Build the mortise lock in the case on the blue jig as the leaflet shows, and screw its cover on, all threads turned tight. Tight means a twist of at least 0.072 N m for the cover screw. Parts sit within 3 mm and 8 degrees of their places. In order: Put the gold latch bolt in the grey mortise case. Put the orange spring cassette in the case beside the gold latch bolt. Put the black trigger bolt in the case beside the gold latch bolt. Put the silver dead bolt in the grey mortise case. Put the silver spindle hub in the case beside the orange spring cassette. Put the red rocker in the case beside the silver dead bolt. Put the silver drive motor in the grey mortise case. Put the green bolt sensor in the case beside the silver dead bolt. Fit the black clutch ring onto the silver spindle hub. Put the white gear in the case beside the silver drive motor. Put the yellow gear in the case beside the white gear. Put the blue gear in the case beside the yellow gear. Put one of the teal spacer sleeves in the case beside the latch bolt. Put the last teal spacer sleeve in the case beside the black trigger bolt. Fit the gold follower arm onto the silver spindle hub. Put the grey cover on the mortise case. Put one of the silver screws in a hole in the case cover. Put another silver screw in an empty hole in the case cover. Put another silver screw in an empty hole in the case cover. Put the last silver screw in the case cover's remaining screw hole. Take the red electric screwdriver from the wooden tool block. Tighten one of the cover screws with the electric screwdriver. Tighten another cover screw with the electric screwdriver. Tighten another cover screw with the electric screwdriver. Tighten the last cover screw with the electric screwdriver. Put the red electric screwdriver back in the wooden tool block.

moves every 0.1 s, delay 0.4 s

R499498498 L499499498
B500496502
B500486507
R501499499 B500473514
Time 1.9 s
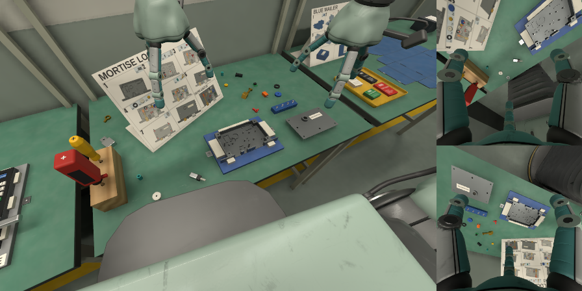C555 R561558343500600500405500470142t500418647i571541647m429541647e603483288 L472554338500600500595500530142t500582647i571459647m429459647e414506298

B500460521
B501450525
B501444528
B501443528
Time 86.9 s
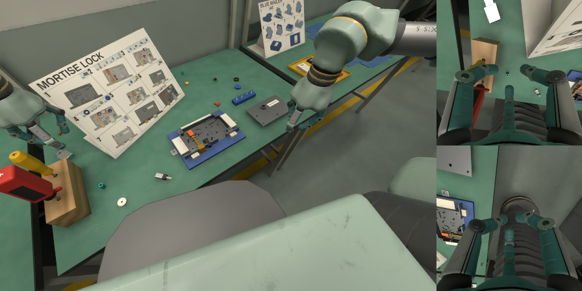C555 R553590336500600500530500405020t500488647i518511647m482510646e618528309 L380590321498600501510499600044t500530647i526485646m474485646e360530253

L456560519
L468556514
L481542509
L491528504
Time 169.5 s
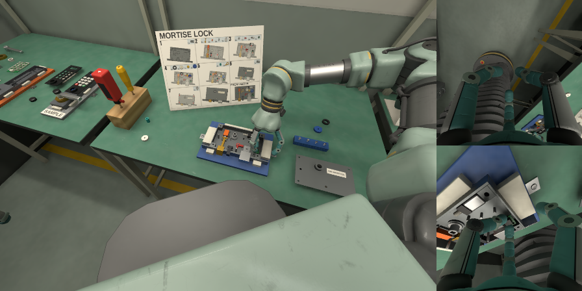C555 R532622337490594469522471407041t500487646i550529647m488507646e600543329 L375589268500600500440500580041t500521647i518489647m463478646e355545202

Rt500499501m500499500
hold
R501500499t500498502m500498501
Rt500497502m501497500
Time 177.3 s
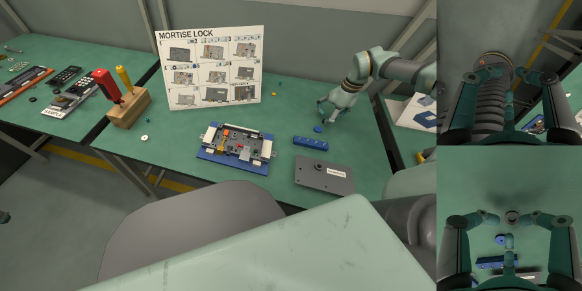C555 R610626377500600500555500417035t500474633i522513633m478513633e620545311 L375589268500600500440500580041t500521647i518489647m463478646e355545202

hold
hold
R499498499
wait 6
R502501498
R504503497
R504508496
R504511497
R502511497
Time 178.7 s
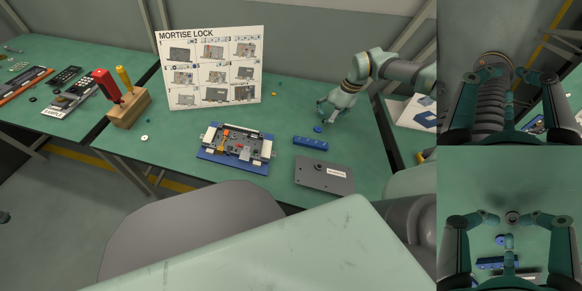C555 R610627377500600500555500417035t500474633i522513633m478513633e620545311 L375589268500600500440500580041t500521647i518489647m463478646e355545202

R501508498
R500504499
hold
hold
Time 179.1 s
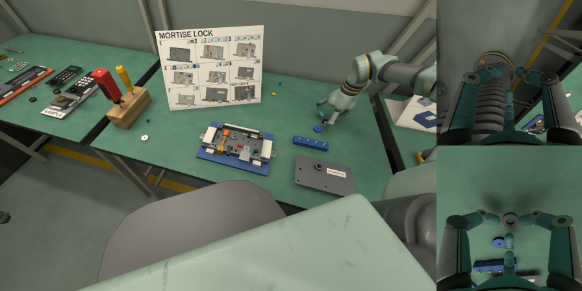C555 R611629377500600500555500417035t500474633i522513633m478513633e620546311 L375589268500600500440500580041t500521647i518489647m463478646e355545202

hold
Rt500504500i496498500m504498500
Rt500505500i496497500
Ri496497500m504498500
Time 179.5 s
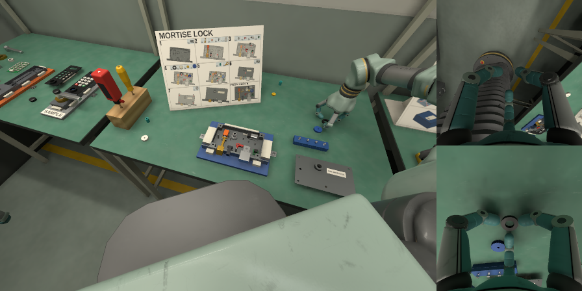C555 R611631377500600500555500417035t500474633i522513633m478513633e619547311 L375589268500600500440500580041t500521647i518489647m463478646e355545202

Rt500504500i496497500m504497500
Rt500503500i496497500m504497500
Rt500504500i495497500m504497500
Rt500500498i498499498m502499498
Rt500502497i495497496m505498496
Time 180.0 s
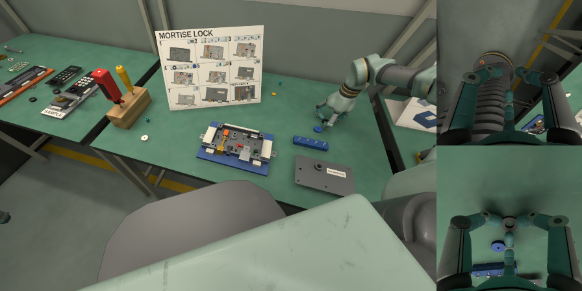C555 R611631377500600500555500417025t500480633i517510633m482510633e619547311 L375589268500600500440500580041t500521647i518489647m463478646e355545202

Rt500503497i494497495
Rm506497497
Rt500504498i493497496m507497497
Rt500505497i492496495m507496496
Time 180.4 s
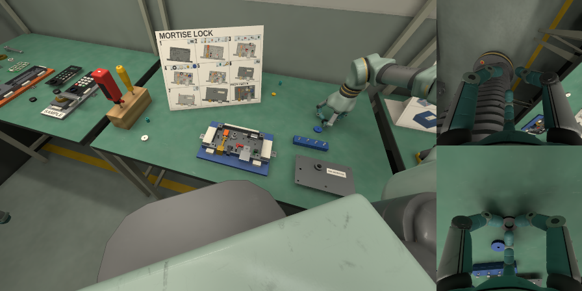C555 R611631377500600500555500417023t500480633i517509633m483509633e619546311 L375589268500600500440500580041t500521647i518489647m463478646e355545202

Rm508496495
hold
hold
R500493499
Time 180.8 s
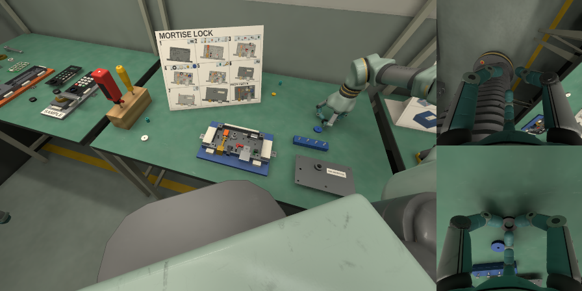C555 R611631377500600500555500417023t500480632i517509633m483509633e619547311 L375589268500600500440500580041t500521647i518489647m463478646e355545202

R499484498
R494465497501499499500
R484449495501498498500
R464446491502497497500
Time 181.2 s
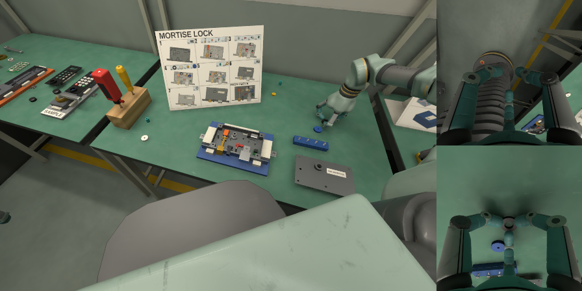C555 R611631377500600500555500417023t500480632i517509633m483509633e619547311 L375589268500600500440500580041t500521647i518489647m463478646e355545202

R444454486503497497500
R427470482504496496500
R418483479504496496500
R413492478504496496500e484489520
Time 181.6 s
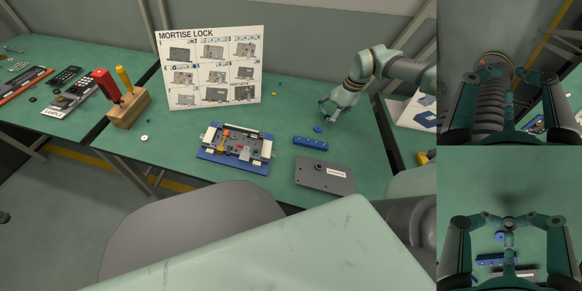C555 R609622376501600501556500417023t500480632i517509633m483509633e621544309 L375589268500600500440500580041t500521647i518489647m463478646e355545202

R411496477504496497500e476487528
R411498477504496497500e470488534
R411499477504496497500e463490539
R411499477504496497500e454491544
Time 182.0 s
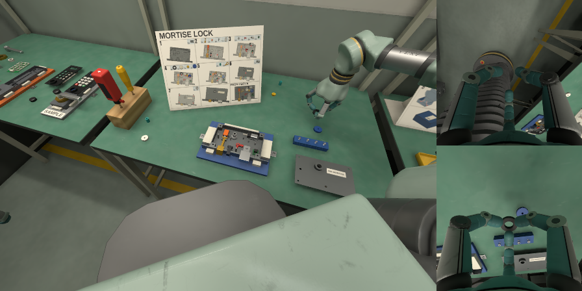C555 R589613371505600505559501419023t500480632i517509633m483509633e622541308 L375589268500600500440500580041t500521647i518489647m463478646e355545203

R411499477504496497500
R411499477504496497500
R411499477504496497500
R412501477504496497500
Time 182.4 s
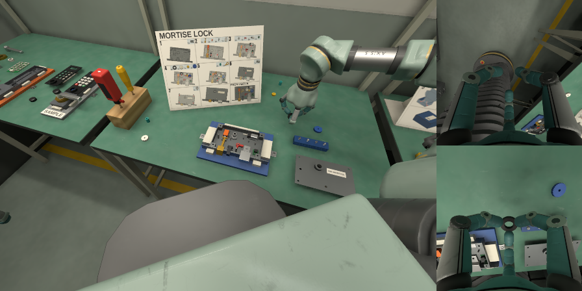C555 R563612365509599509563502422023t500480632i517509633m483509633e614537316 L375589268500600500440500580041t500521647i518489647m463478646e355545202

R414504477504496497500
R427513480503497498500
R442521484
R464523490
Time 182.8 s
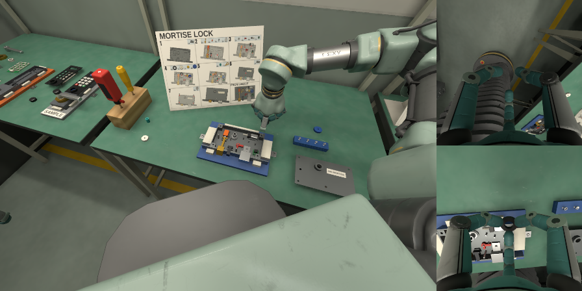C555 R537612359512598514566503425023t500480632i517509633m483509633e598535330 L375590268500600500440500580041t500521647i518489647m463478646e355545202

R482519494
R494512497
hold
hold
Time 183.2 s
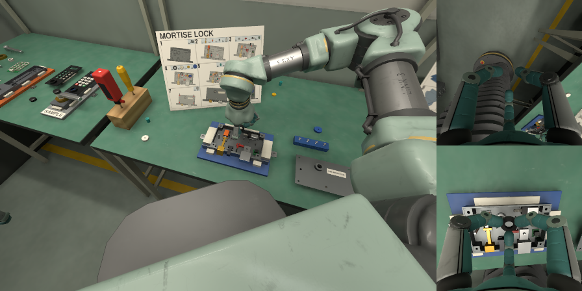C555 R516616353514597517568503427023t500480632i517509633m483509633e576536341 L375590268500600500440500580041t500521647i518489647m463478646e356545202

hold
Rt500504498i491497494
hold
hold
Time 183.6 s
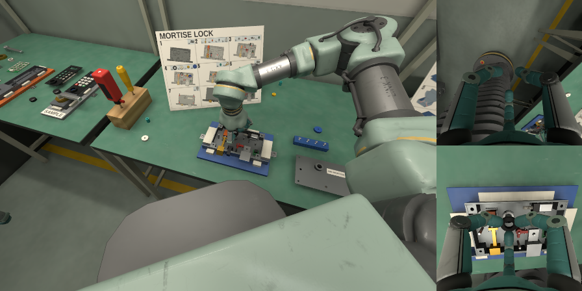C555 R512621352514597517568503427023t500480632i517509633m483509633e571540343 L375590268500600500440500580041t500521647i518489647m463478646e355545202

hold
R502499500
hold
R502499500
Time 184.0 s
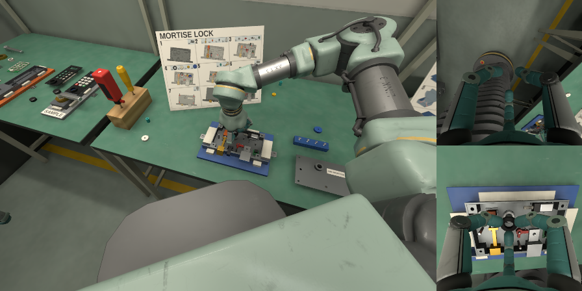C555 R512621352514598517568504427023t500480633i517509633m483509633e571540343 L375590268500600500440500580041t500521647i518489647m463478646e355545202

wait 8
R502500500500499501500
R502501501499499503500
R503503501499499504500
R502504500499499503500
R503505500
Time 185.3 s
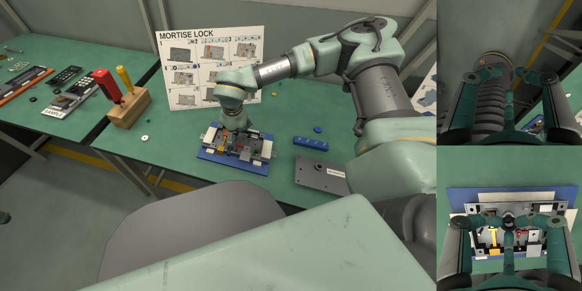C555 R512621352514598517568504427023t500480633i517509632m483509633e571540343 L375590268500600500440500580041t500521647i518489647m463478646e355545202

R502503501
R503502502497500502500
R503501503493500506500
R503501502488500510500
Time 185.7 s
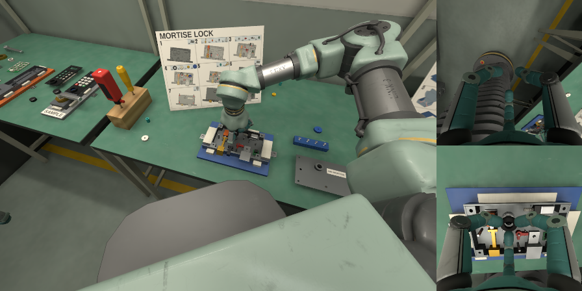C555 R513622353511598517569505428023t500480633i517509632m483509633e573541342 L375590268500600500440500580041t500521647i518489647m463478646e355545202

R503501502485500512500
R503502501486500512500
R502504501490500508500
R501504499
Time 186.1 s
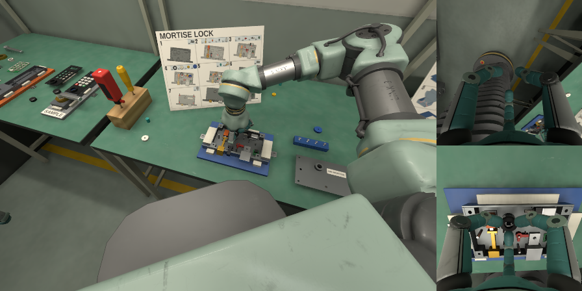C555 R513623353508599513569504428023t500480633i517509632m483509633e575542342 L375590268500600500440500580041t500521647i518489647m463478646e355545202

hold
R500501499t500504498i493497496m507497496
Rt500503499i494498497m506498497
hold
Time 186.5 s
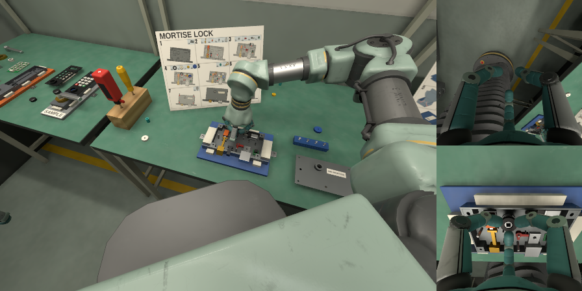C555 R513624353497600499569501427023t500479633i516509632m483509633e581546340 L375590268500600500440500580041t500521647i518489647m463478646e355545202

Rt500503498
hold
Rt500501499i497499498m503499498
R501499499t500500501i500499500m500499500
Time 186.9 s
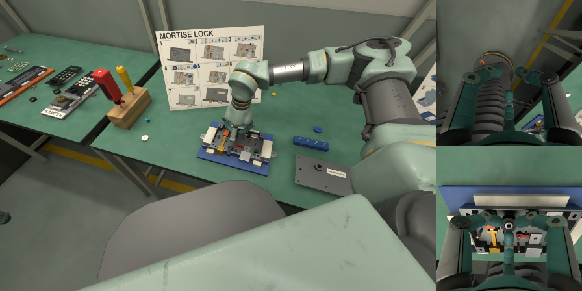C555 R513625353497600498569501427023t500479633i516509632m483509633e581547339 L375590268500600500440500580041t500521647i518489647m463478646e355545202

Rt500498500i501501500m499501500
Rt500497500i503502500m497502500
Rt500497500
Rt500498500i503502500m497502500
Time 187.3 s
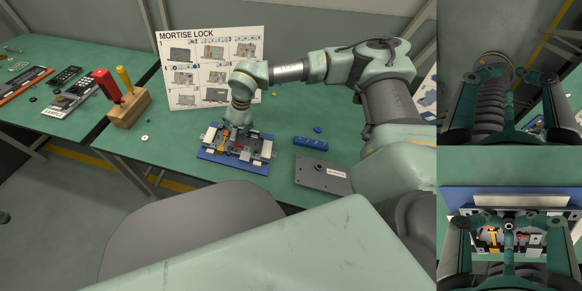C555 R513625353497600498569501427023t500479633i516509632m483509633e581547339 L375590268500600500440500580041t500521647i518489647m463478646e355545202

hold
hold
hold
hold
